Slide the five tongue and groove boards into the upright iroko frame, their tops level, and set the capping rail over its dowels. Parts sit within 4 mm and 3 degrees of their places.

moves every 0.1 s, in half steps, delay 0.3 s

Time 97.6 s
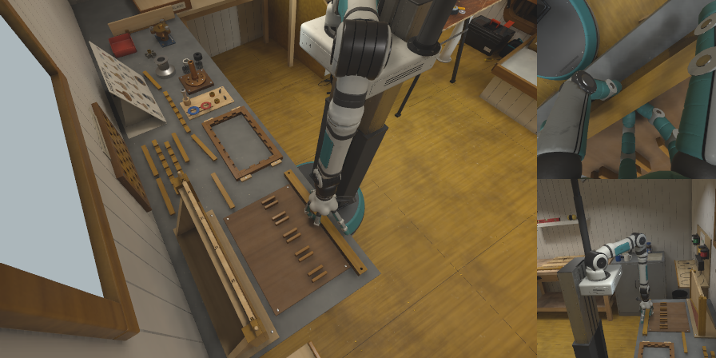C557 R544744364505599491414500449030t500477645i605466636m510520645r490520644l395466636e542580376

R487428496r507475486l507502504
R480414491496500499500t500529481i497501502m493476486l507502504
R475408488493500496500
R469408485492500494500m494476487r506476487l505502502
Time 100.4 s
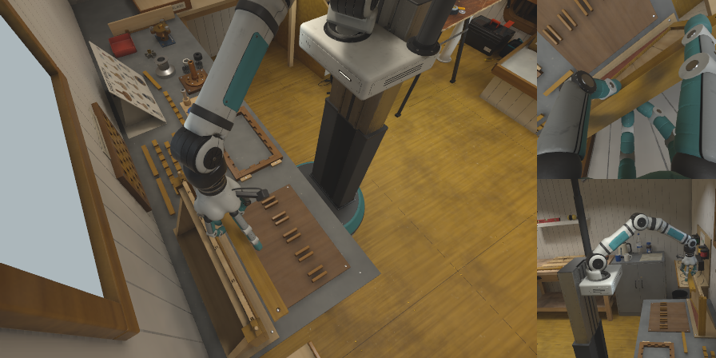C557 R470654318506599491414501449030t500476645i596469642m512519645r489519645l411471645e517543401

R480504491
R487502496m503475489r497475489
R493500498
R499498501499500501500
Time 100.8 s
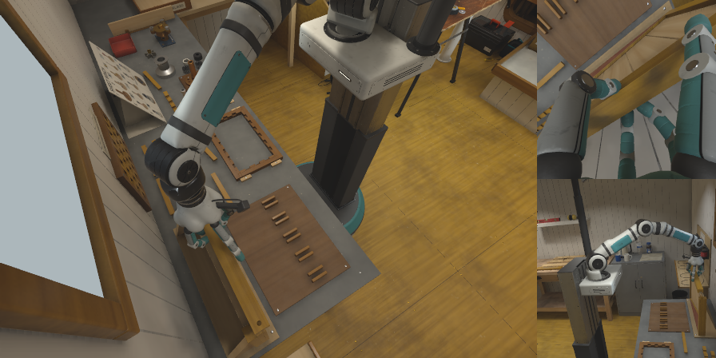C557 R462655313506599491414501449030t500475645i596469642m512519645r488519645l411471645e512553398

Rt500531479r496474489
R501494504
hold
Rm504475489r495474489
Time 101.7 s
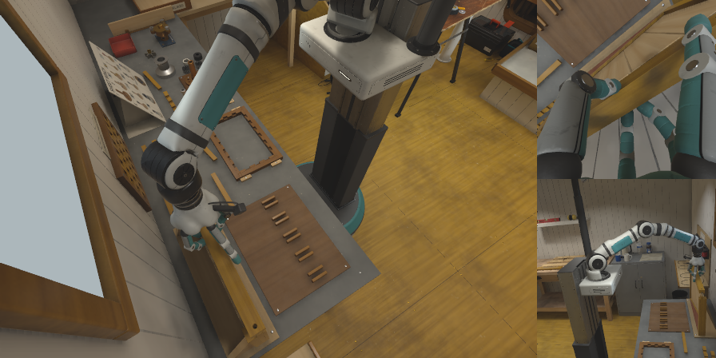C557 R460656312505599491414500449030t500475645i596469642m512519645r488518645l411471645e511556397

R501514504
R501512504m506475489r494474489
R501512504
R501512504
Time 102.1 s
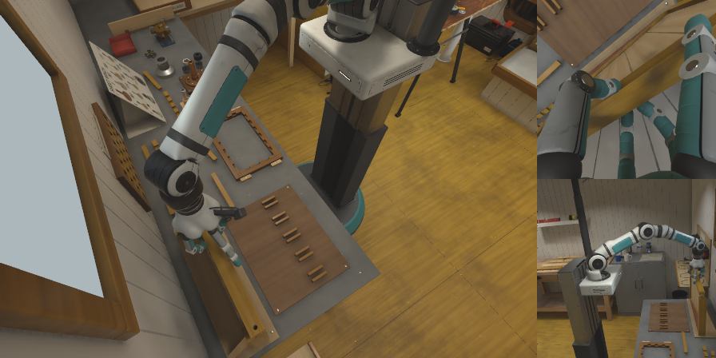C557 R460661312506600492414501449030t500475646i596469642m512518645r488518645l411471645e510558396

R501510504
hold
hold
hold
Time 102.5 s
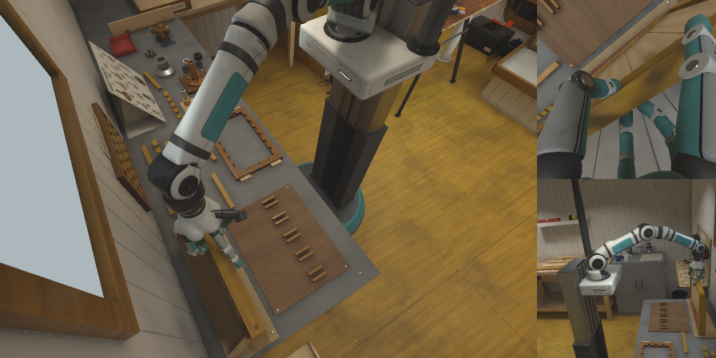C557 R460664312505600492414501449030t500475646i596469642m513518645r487518645l411470645e510560395

Rm507475490r494475489
hold
R500500503
R500504503499498501500
R501506504
R501504504
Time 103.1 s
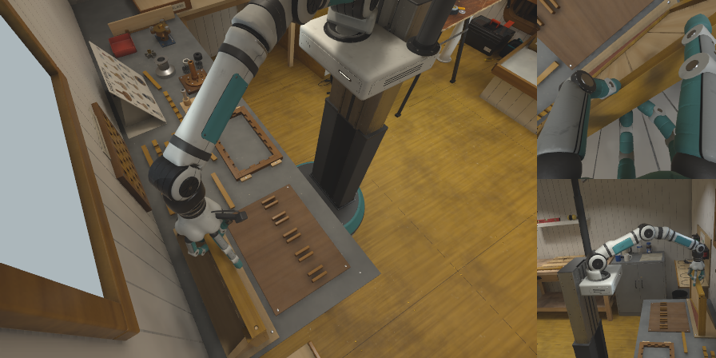C557 R460664312505600492414501449031t500475646i596469642m513518645r487518645l411470645e510560395

hold
hold
Rt500519490m500487495r500487495
Rt500502500m500499500r500499500
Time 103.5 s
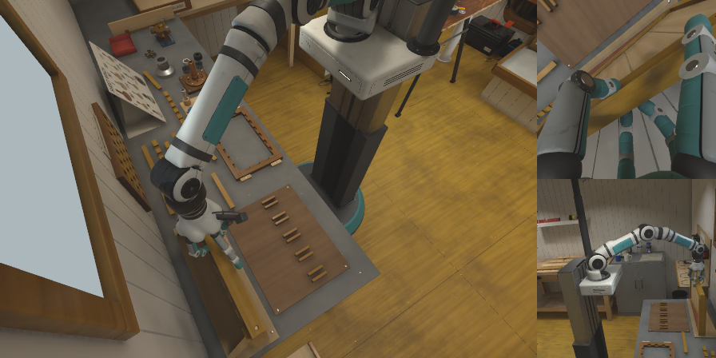C557 R460666312505600491415500448031t500475646i596469642m514518645r487518645l411470645e510561395

R501498504t500499500m501500500r499500500
R501496504m501500500r499500500
R501488504t500500499m502500500r498500500
R503476506t500500499
R507458510t500496499m504503499r496503499
R515444519499500501500t500491500i508497494m507509500r493509500l488497493
R528440532493502504500t500488501i512496491m508511501r491512501l483495489
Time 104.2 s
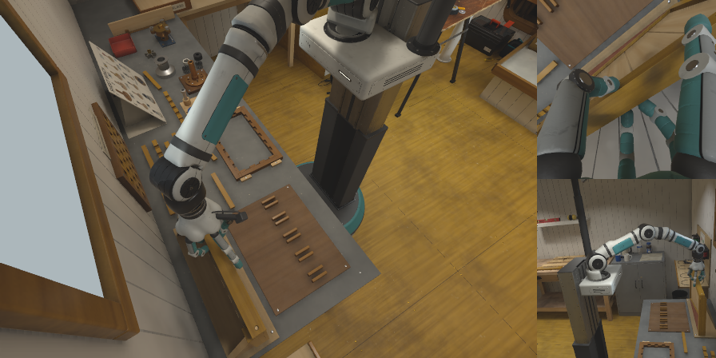C557 R460665312505600492415500448036t500472646i596469642m515520646r486520646l411470645e510561395

R537442545489504508500t500490501i512496491m507510501r493510501l482494488
R543452553484504512500t500495501i510497492l487496490
R548466559480504517500l492497494
R553480563477504519500i504499496l495498496
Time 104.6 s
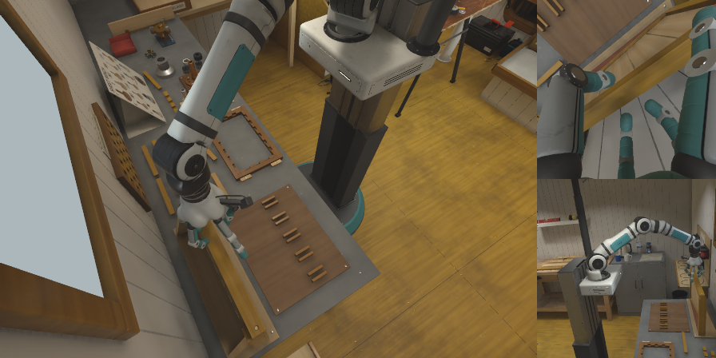C557 R465652318501599487414494449060t500461646i606465635m522530646r478530646l396466637e515543402

R557488567477506519500m500501500
R558494569478506518500l499500499
R553498563483504514500i503499497
R544502555487502510500
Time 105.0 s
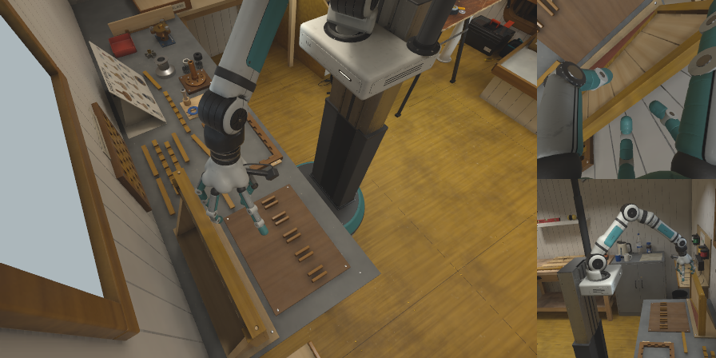C557 R474647328489596473414477454065t500459647i611464631m524532647r476532646l388463630e524528412

R530502540l498499498
R519502529l497499497
R508500514500500500500
Rl499500499
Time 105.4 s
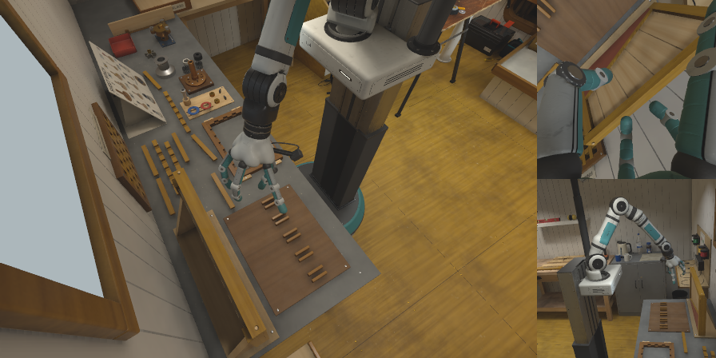C557 R485647341479590462416463460065t500459647i611464631m524533647r476532646l389464631e533516424

Rl499500499
hold
R501498504
hold
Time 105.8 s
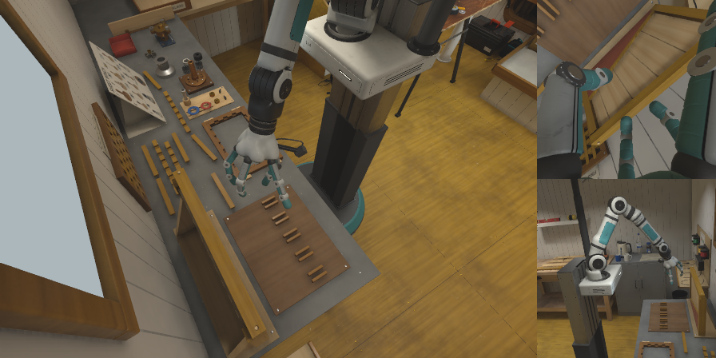C557 R486648342479590462416463460065t500459647i611464631m524533647r476532646l388464630e534515425

hold
hold
hold
hold
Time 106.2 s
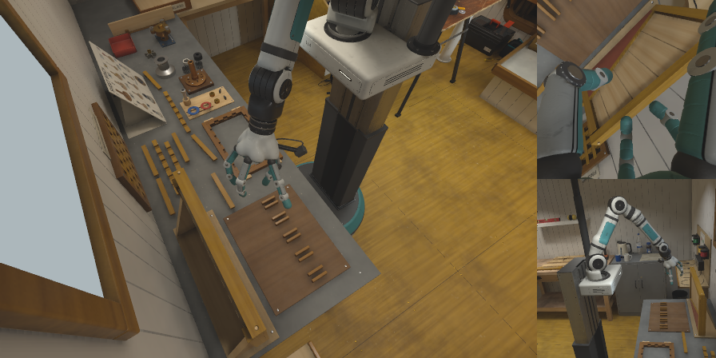C557 R486648342479590462416464460065t500459647i611464631m524533647r476532646l389464631e534515425

hold
hold
hold
hold
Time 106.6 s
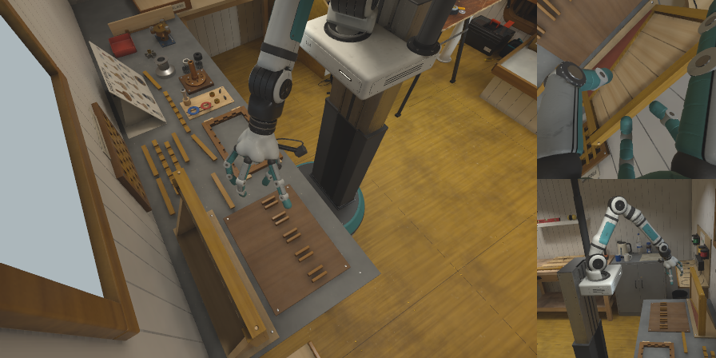C557 R486648342479590462416464460065t500459647i611464631m524533647r476532646l389464631e534515425

done
